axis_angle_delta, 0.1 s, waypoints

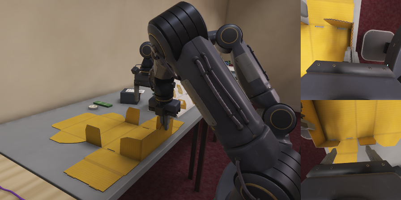R 558 -130 132, 1 0 -100, 100 1 1, 93. L 419 -53 71, 2 -26 -97, -100 -1 -2, 3. Base. Camera 94 635 396, 48 -83 -28, -86 -51 5

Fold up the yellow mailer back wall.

right position: 5.0 -0.5 -1.0; rotation: 0.34 -0.80 -0.49 0.1
left position: 0.0 0.0 -1.2; rotation: 0.17 0.95 -0.27 0.8; gripper: 0.0
base: 0.0 0.0 0.0
